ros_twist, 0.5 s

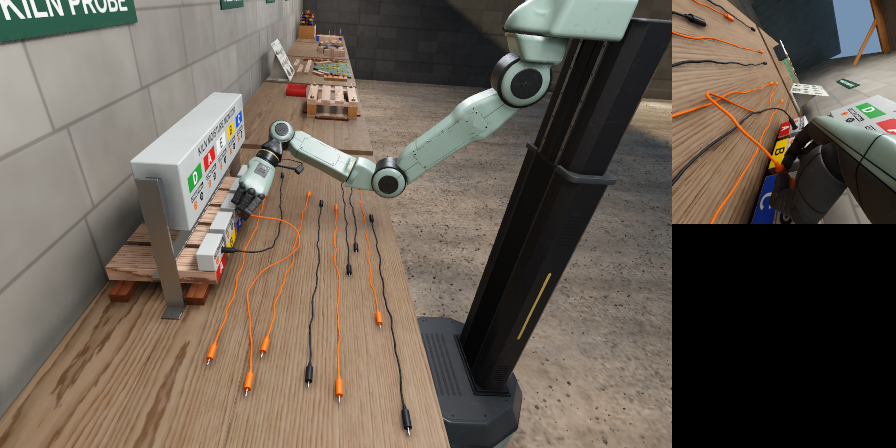R 764 57 76, 47 17 -86, -3 98 18, 1, tips 24 41 130, 25 68 131, 8 54 76, -13 52 67. Base. Camera 535 939 622, -3 -85 -53, -100 0 6

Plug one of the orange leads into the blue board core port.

twist: {linear: {x: -0.026, y: 0.000, z: -0.006}, angular: {x: 0.00, y: 0.00, z: 0.00}}
gripper: {position: 0.000}
thumb: {thumb_x: -0.005, thumb_y: -0.020, thumb_z: 0.010}
index: {index_x: -0.004, index_y: 0.022, index_z: 0.012}
middle: {middle_x: 0.000, middle_y: -0.002, middle_z: 0.028}
ring: {ring_x: 0.000, ring_y: -0.008, ring_z: 0.026}
cmd_vel: {linear: {x: 0.000, y: 0.000}, angular: {z: 0.000}}
